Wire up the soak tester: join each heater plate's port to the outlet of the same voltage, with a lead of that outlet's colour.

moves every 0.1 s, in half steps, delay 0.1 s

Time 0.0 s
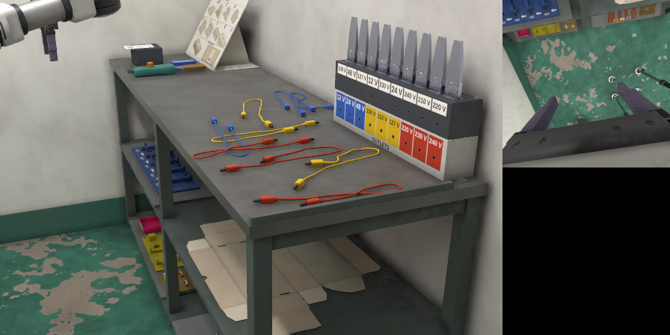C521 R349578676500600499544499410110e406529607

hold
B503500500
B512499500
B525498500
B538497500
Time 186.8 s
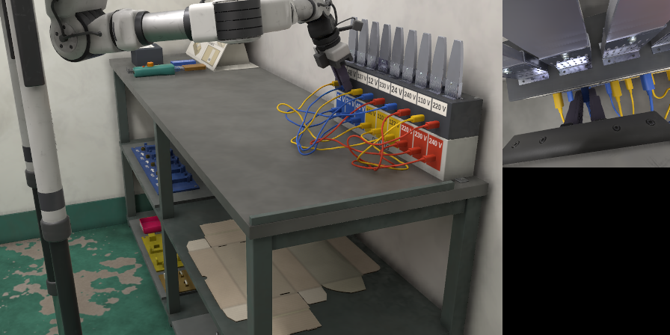C521 R556593638539590516537501407013e490536548

hold
R499500498500500500515
hold
hold
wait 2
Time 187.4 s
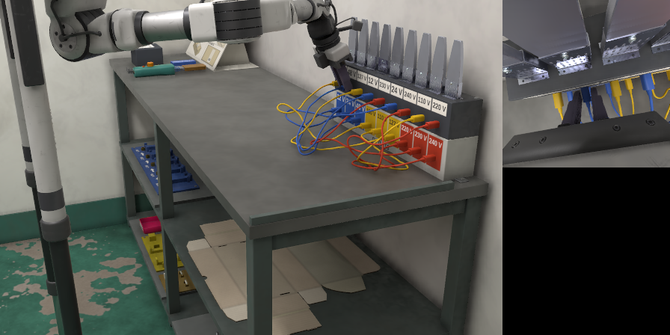C521 R556593638540590517538501407025e490536548

hold
R498496501
R488482497
R475464489
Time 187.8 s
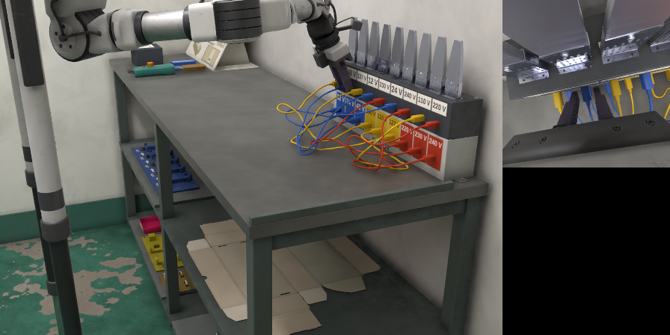C521 R555592637540590517537501407028e490535548

R460446483
R445434478500500500532
R433430472e474454457
R430430470e470450456
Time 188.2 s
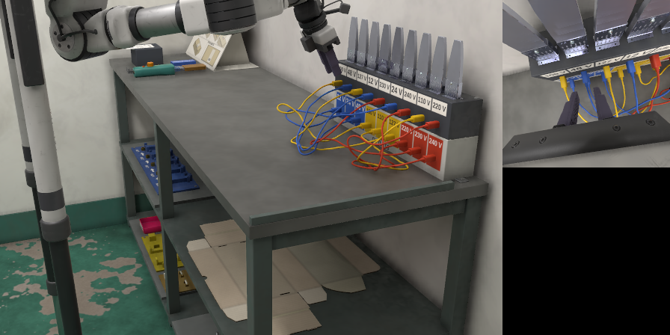C521 R546580633540590517537501407029e487530542

R433438472
R444450477
R460466485
R476478491
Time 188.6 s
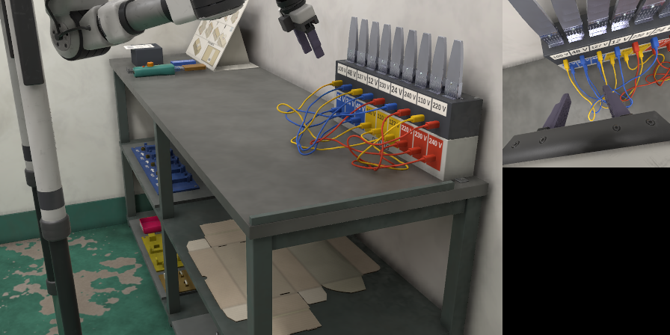C521 R533568628540590517537501407060e481521533

R489490496
hold
hold
R500500500
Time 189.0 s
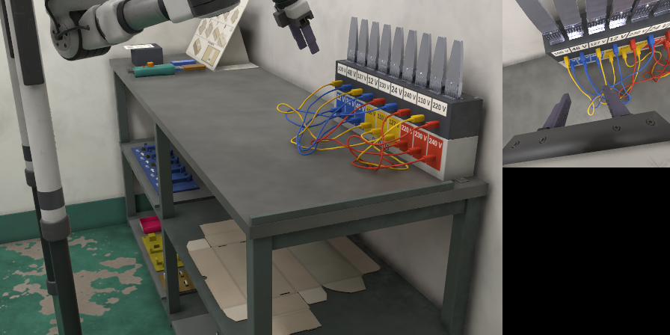C521 R530566627540590517537501407060e479520532

hold
hold
hold
hold
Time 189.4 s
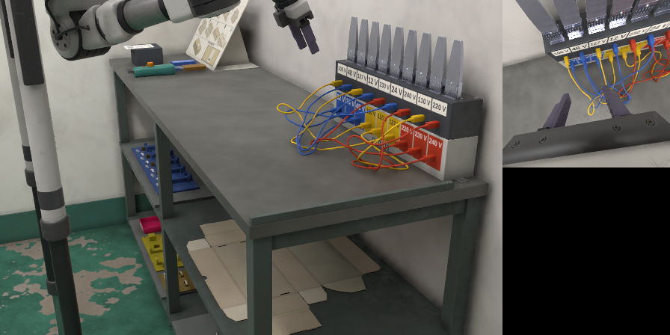C521 R530566627540590517537501407060e479520532

hold
hold
hold
hold
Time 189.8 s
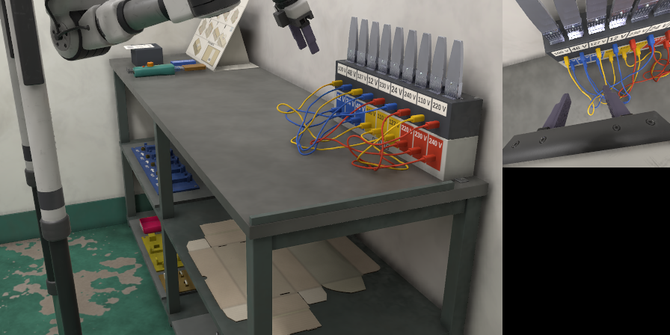C521 R530566627540590517537501407060e479520532

done
